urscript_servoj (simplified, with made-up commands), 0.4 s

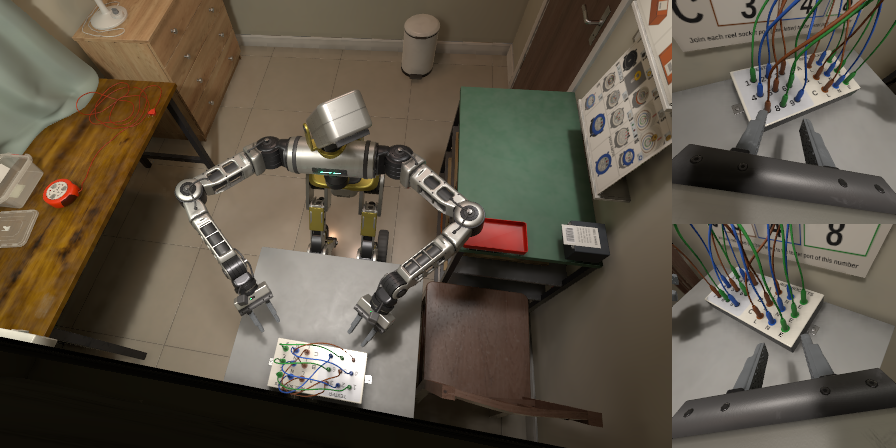R joints 100 47 -108 95 -94 29 12, 595 -131 124, 59 50 -64, 65 -76 0, 45. L joints 98 50 -105 97 -102 32 20, 595 153 124, 62 -45 -64, -58 -81 0, 45. Torso joints 306. Base. Camera 797 219 1265, -44 -15 -88, -16 98 -9
right: servoj([1.7478, 0.8197, -1.8884, 1.6629, -1.6363, 0.5040, 0.2130])
right: rq_move(150)
left: servoj([1.7122, 0.8734, -1.8320, 1.7004, -1.7733, 0.5614, 0.3518])
left: rq_move(152)
set_torso([0.306])
set_base([0.000, 0.000, 0.0000])

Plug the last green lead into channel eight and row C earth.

right: servoj([1.7983, 0.9760, -1.8766, 1.8139, -1.6187, 0.5588, 0.1856])
left: servoj([1.7583, 1.0286, -1.8159, 1.8593, -1.7541, 0.6175, 0.3293])
set_base([0.000, 0.000, -0.0002])
